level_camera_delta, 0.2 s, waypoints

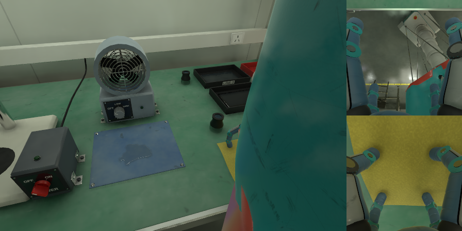R 208 396 343, -1 100 -1, -57 -2 -82, 88, tips 0 -51 123, 51 0 123, 0 51 123, -51 0 123. L -224 -123 80, 0 100 0, 50 0 87, 126, tips 0 73 123, 73 0 123, 0 -73 123, -73 0 123. Camera 408, 0 61 79, 100 0 0

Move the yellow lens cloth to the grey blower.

R478504474500498501501t500501500i498500501r500500500 L500500501
